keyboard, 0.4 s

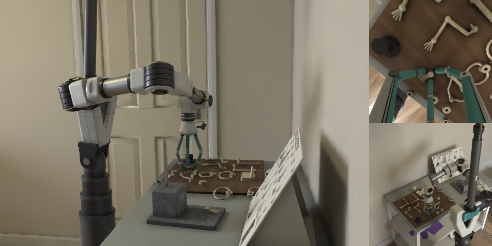R 7 463 1715, -1 100 0, 6 0 -100, 28, tips 0 -20 199, 18 10 199, -18 10 199. Camera 485, 0 16 99, 100 3 0

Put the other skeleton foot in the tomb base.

> x8 thumb 0 5 0 index -4 -3 0 middle 5 -3 0
